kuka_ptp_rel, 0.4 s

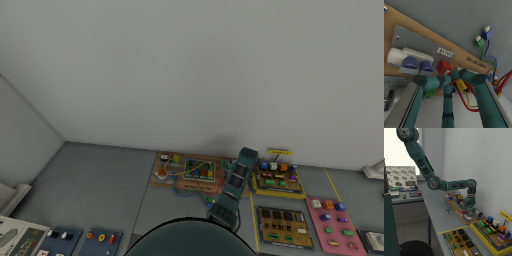R joints 33 23 78 -10 -93 -116, 460 -191 65, 11 45 -88, 10 88 46, 6, tips 0 -1 145, 14 8 152, -14 8 151. Torso joints 751. Base. Camera 109 -2 845, 67 -2 -74, -2 -100 0

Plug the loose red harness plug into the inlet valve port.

PTP_REL {A1 -0.63, A2 0.43, A3 -1.68, A4 -2.08, A5 0.82, A6 0.39}
GRIP(10.4)
SET_thumb({thumb_x 0.0, thumb_y -1.0, thumb_z 0.6})
SET_index({index_x -1.0, index_y 0.0, index_z -0.5})
